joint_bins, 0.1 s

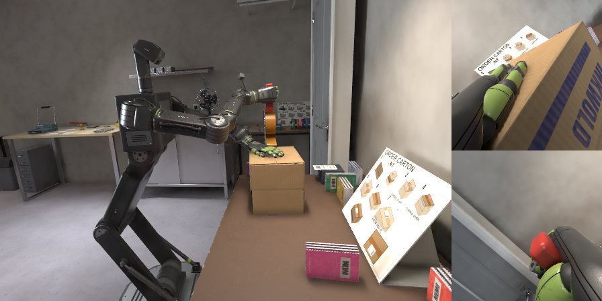R joints 75 4 -67 86 -7 -53 152, 621 166 490, 48 87 -1, 87 -48 13, 61, tips 15 -36 107, 20 41 65, 6 40 65, -10 32 62, -20 32 63. L joints 63 29 -83 95 30 -26 41, 542 -50 160, 30 -35 -89, -58 67 -46, 29, tips 54 -104 75, 27 -142 97, 4 -153 102, -17 -145 97, -40 -123 85. Torso joints 466. Base. Camera 453 -1225 528, -7 97 -23, 100 6 -7

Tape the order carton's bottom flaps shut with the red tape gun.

128 128 127 128 127 128 130 171 128 128 128 128 128 128 129 129 127 128 128 128 128 128 128 128 128 128 128 129 128 128 72 128 128 128 128 128 128 128 128 128 128 128 128 128 128 128 127 128 128 128
